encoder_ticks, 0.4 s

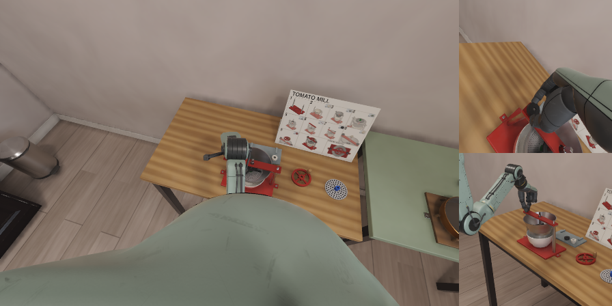R joints -11 0 121 4 -84 -5, 532 123 197, 0 0 -100, 96 29 0, 11, tips 10 34 147, 22 75 150, 8 53 80, -14 50 72. Torso joints 776. Camera 97 17 941, 51 11 -85, 22 -98 0
1923,2043,3429,2091,1091,1992,11,10,34,147,22,75,150,8,53,80,-14,50,72,776

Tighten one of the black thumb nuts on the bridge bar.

1894,2036,3437,2020,1093,2087,0,28,59,140,25,51,141,8,54,76,-14,51,69,776
